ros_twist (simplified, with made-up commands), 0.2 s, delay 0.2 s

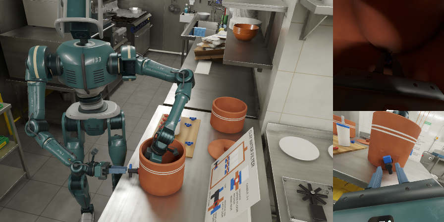R 443 168 50, 16 99 0, 86 -14 50, 36. L 461 274 59, -7 -37 -93, 99 -15 -1, 19. Base. Camera 1376 187 919, -85 15 -51, 15 99 4

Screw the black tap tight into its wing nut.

right_twist: {linear: {x: 0.014, y: 0.070, z: -0.006}, angular: {x: 0.02, y: 0.06, z: 0.00}}
right_gripper: {position: 0.036}
left_twist: {linear: {x: -0.002, y: 0.005, z: 0.000}, angular: {x: 0.00, y: 0.00, z: 0.00}}
left_gripper: {position: 0.000}
cmd_vel: {linear: {x: 0.000, y: 0.000}, angular: {z: 0.00}}
